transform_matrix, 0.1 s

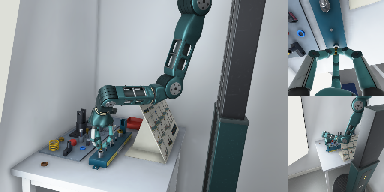R 391 145 87, -1 -6 -100, -65 76 -4, 7, tips 0 -12 152, 10 6 152, -10 6 152. Base. Camera 79 1100 563, 15 -96 -25, -98 -17 8
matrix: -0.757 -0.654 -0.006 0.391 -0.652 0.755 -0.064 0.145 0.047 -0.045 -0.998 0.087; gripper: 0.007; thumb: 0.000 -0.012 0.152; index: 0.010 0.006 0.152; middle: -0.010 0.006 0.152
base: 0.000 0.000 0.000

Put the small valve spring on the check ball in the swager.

matrix: -0.757 -0.654 -0.005 0.391 -0.652 0.755 -0.064 0.145 0.046 -0.045 -0.998 0.078; gripper: 0.000; thumb: 0.000 -0.003 0.147; index: -0.003 -0.002 0.144; middle: 0.002 -0.001 0.145
